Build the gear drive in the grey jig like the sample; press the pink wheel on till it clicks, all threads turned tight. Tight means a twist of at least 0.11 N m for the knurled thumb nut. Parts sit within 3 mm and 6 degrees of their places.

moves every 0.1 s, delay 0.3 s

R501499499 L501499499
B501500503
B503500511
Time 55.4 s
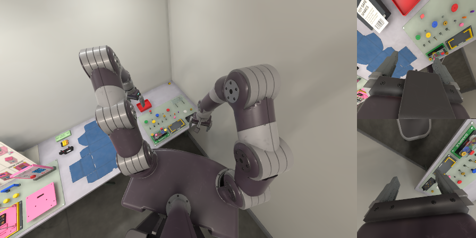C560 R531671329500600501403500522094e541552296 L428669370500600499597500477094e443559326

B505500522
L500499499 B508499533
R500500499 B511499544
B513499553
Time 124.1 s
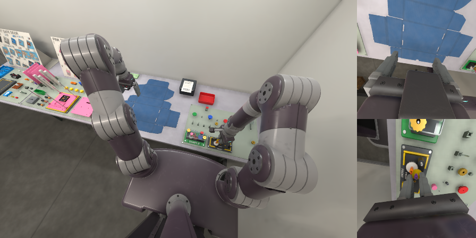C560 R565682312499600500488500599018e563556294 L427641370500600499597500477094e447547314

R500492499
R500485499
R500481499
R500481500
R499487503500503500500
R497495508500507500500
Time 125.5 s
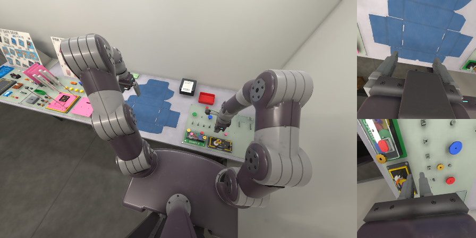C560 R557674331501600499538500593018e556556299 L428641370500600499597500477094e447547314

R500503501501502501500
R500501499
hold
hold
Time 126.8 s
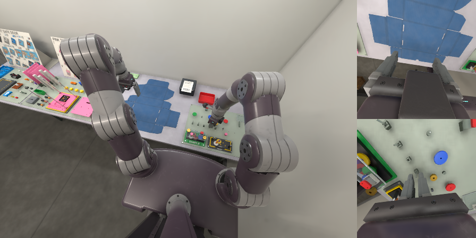C560 R554682339500600500554500584014e555563305 L427641370500600499597500477094e447547314

hold
R501500499500500500486
hold
hold
R500499499
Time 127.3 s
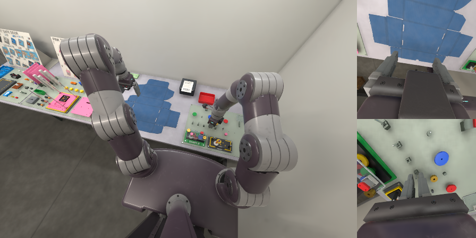C560 R554683339500600500554500584010e555563306 L428641370500600499597500477094e447547314

R500495499
R500489499
R502478496
R503464492
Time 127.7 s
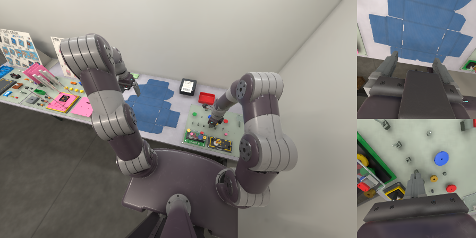C560 R554683339500600500554500584002e555563306 L427641370500600499597500477094e447547314

R507460480
R513464466
R518476454
R521488448
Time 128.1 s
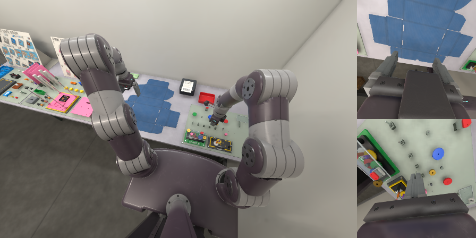C560 R555672337500600501554499584002e555557300 L427641370500600499597499477094e447547314

R521501449499501500500
R518512454
R513521467
R508529481
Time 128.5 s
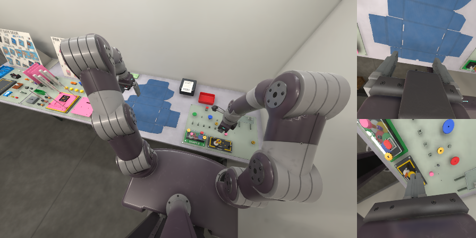C560 R564664316499600501555500584002e560545283 L428641370500600499597499477094e447547315

R504527492
R501517497
R500508498
hold
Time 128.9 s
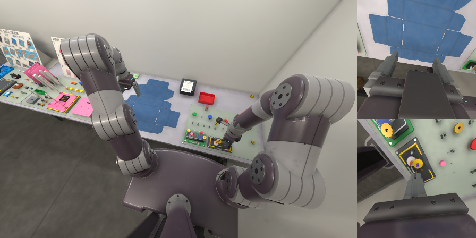C560 R567675307500600499555501583002e563550287 L428641370500600499597500477094e447547314

hold
hold
hold
hold
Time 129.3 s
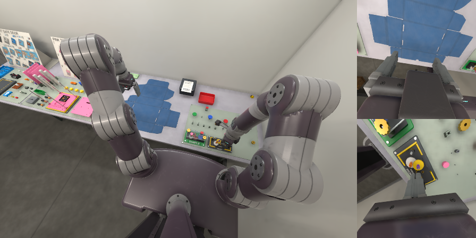C560 R567677307500600500555500583002e564552288 L427641370500600499597500477094e447547314

R501500499
R501502499
R500504499
R500505499
R500505500
R501504500
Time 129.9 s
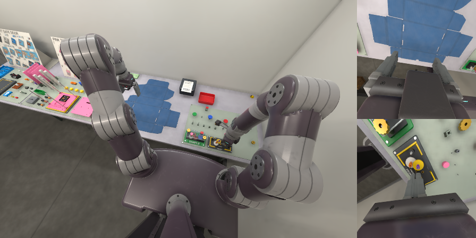C560 R568678307500600500555500583002e564552289 L427641370500600499597500477094e447547314

R501504499
R500504499
R500504499
hold
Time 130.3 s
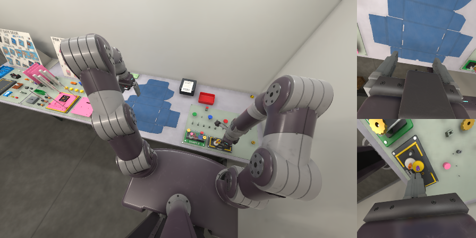C560 R568680307500600500555500583002e564554291 L428641370500600499597500477094e447547314

hold
hold
R500499499500500500512
hold
hold
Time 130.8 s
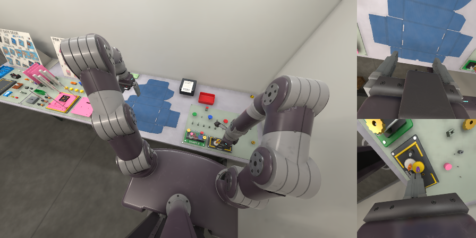C560 R568681307500600500555500583002e565555292 L427641370500600499597500477094e447547314

hold
hold
hold
R501493499501500500528
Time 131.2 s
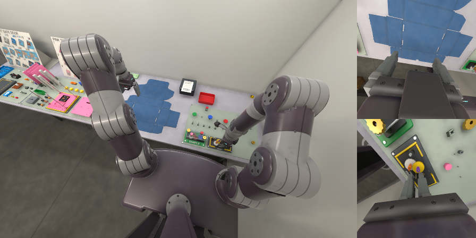C560 R567681307500600500555500583014e565555292 L428641370500600499597500477094e447547314

R501485499
R500474499
R501469501
R505476511
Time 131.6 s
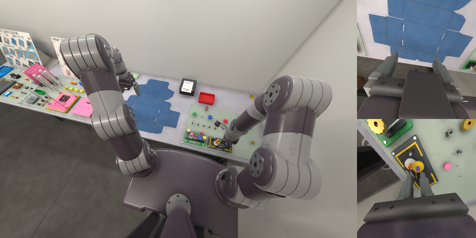C560 R568678307500600501555500583042e564553289 L427641370500600499597500477094e447547314

R510489524
R515497539
R519499549
R520502553
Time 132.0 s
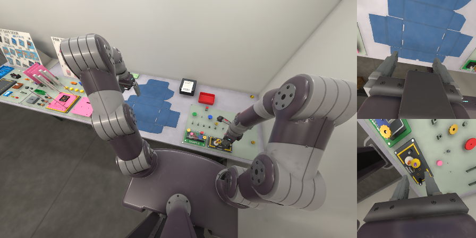C560 R569669311500600501555499583042e563547284 L428641371500600499597500477094e447547315

R520506552
R520516551
R519526549
R514530538
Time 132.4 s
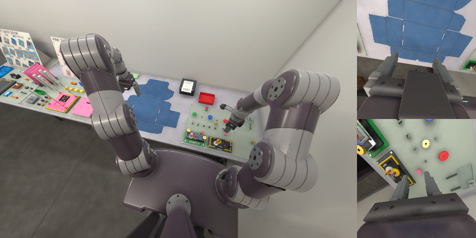C560 R577670333500600500555501583042e567554296 L427641370500600499597500477094e447547314

R509527524
R505516511
R502506502
hold
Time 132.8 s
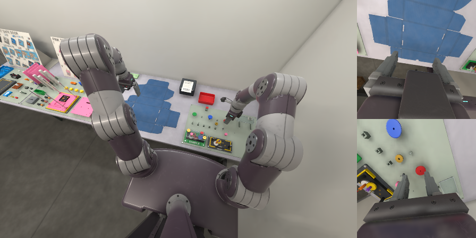C560 R582682349500600499555501583042e571568308 L427641370500600499597500477094e447547314

R500500499
hold
hold
hold
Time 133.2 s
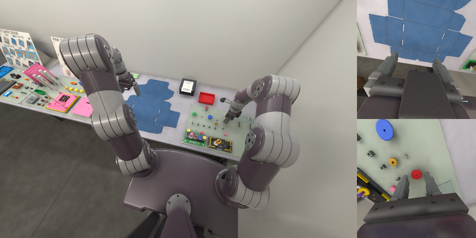C560 R583683350500600500555500583042e572569309 L427641370500600499597500477094e447547314

hold
R500503498500499500500
R500508498
R500511499
R501509500
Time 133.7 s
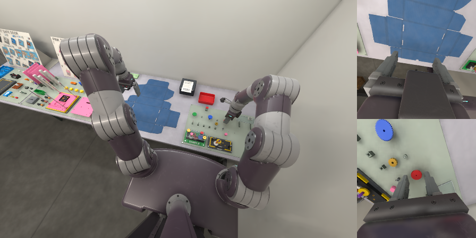C560 R582684350500600500555500584042e572570310 L427641370500600499597500477094e447547314

R500506499
R500502499
R500499499
hold
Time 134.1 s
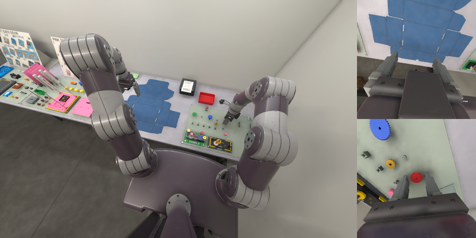C560 R582688350500600500554500584042e572573311 L427641370500600499597500477094e447547314

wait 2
R500499499500500500460
R500499499500500500460
R500499499500500500460
R500500499500500500490
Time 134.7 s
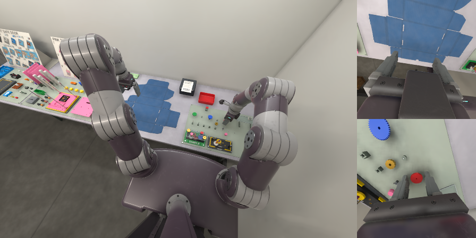C560 R582688350500600500554500584042e572573311 L427641370500600499597500477094e447547314

R501496499500500500490
R501489499500500500490
R500477499
R499464498
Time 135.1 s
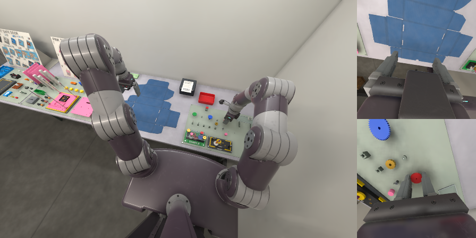C560 R582688350500600500554500584028e572573311 L427641370500600499597500477094e447547314

R497459491
R493464480
R487475466
R483489455
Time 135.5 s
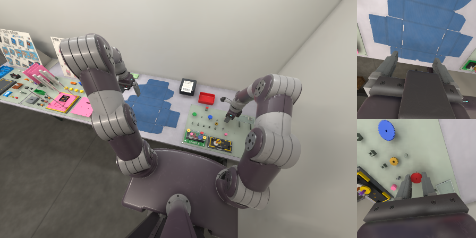C560 R582677350500600501554499584028e570563305 L427641370500600499597500477094e447547314

R480497447
R479500445
R478500445
R479500446
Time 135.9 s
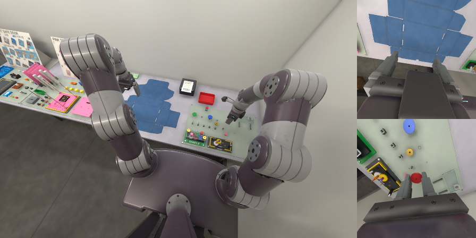C560 R577669336501600501554499584028e567553294 L427641370500600499597500477094e447547314

R483500455
R488500468
R493500482
R498500492
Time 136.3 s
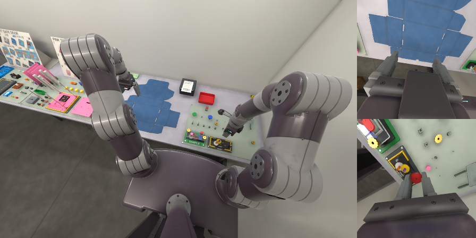C560 R569668314500600501554499584028e562547283 L428641370500600499597500477094e447547314

R500500497
hold
hold
hold
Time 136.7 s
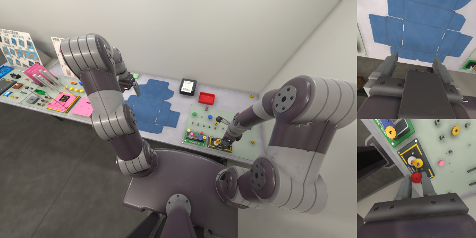C560 R567668308500600500554500584028e561546281 L428641370500600499597500477094e447547315

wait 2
R500501499
R500503499
R500505500
R500505500
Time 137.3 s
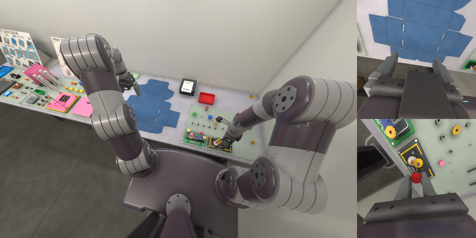C560 R567669308500600500554500584028e562546281 L428641370500600499597500477094e447547314

R500505500
R500505499
R501505499
R501506500
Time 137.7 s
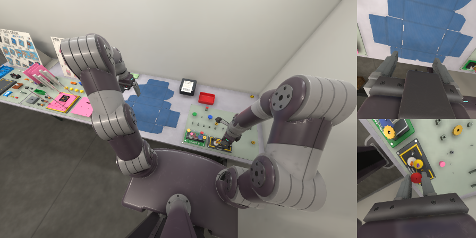C560 R566671308500600500554500584028e562547283 L428641370500600499597500477094e447547314

R500506500
R500505500
R500505499
R501505498
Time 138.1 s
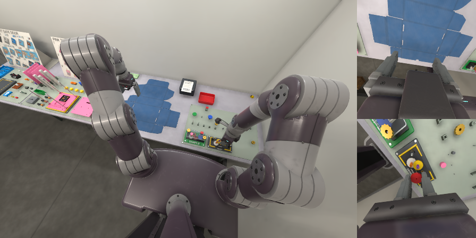C560 R566674308500600500554500584028e562550286 L427641370500600499597500477094e447547314

R501505497
R501505497
R501505498
R500505499
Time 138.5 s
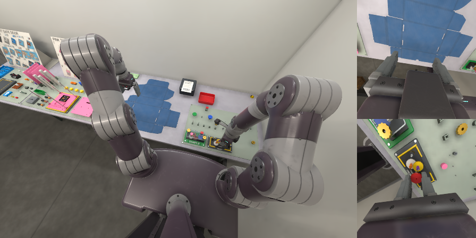C560 R567676308500600500554500584028e563551288 L428641370500600499597500477094e447547314

R500505499
R500505499
R501505499
R501505499
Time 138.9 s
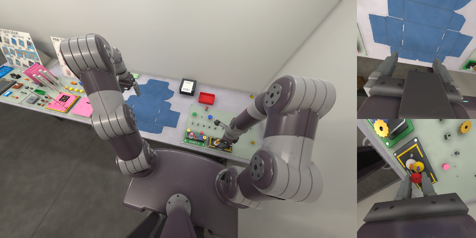C560 R567679308500600500554500584028e563553290 L428641370500600499597500477094e447547314

R500505499
R500505500
R500505500
R500505500
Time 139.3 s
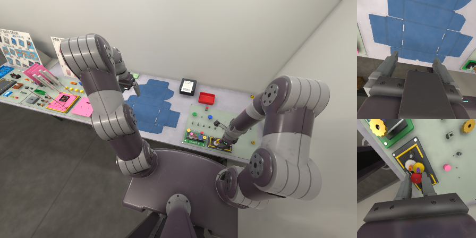C560 R567681308500600500554500584028e564555292 L427641370500600499597500477094e447547314

R500504499
R500502499
hold
hold
